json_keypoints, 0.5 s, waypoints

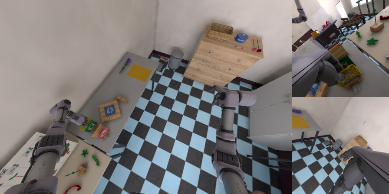R 592 -425 1120, 0 0 -100, 100 0 0, 96, tips 15 -12 123, 26 105 124, 5 106 125, -16 106 122, -40 102 103. L 316 553 899, 0 1 -100, 30 95 1, 0, tips 15 -41 123, 21 -55 125, 5 -55 125, -11 -40 63, -27 -37 56. Base. Camera 222 8 1748, 44 6 -90, 13 -99 0
{"right": {"points": [592.2, -424.7, 1239.8, 534.1, -424.8, 1119.8, 650.1, -424.8, 1119.8], "thumb": [15.0, -12.1, 123.1], "index": [25.9, 105.4, 124.4], "middle": [5.0, 106.3, 125.3], "ring": [-16.1, 106.2, 121.7], "little": [-39.7, 102.0, 103.2]}, "left": {"points": [316.0, 552.8, 1018.9, 318.9, 563.0, 899.0, 312.9, 544.0, 898.8], "thumb": [14.8, -40.5, 123.4], "index": [21.1, -54.7, 125.2], "middle": [5.0, -54.7, 124.6], "ring": [-11.4, -40.1, 63.0], "little": [-27.1, -37.4, 56.5]}, "base": [0.0, 0.0, 0.000]}

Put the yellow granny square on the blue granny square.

{"right": {"points": [592.1, -424.5, 1239.8, 534.2, -424.5, 1119.7, 650.2, -424.5, 1119.8]}, "left": {"points": [316.7, 553.1, 1036.2, 319.6, 563.5, 916.3, 313.5, 544.4, 916.1], "thumb": [18.8, -65.6, 111.8], "index": [20.1, -40.3, 119.4], "middle": [5.0, -43.1, 118.5], "ring": [-11.4, -41.1, 57.6], "little": [-27.1, -37.9, 53.6]}, "base": [0.1, -0.1, 0.000]}
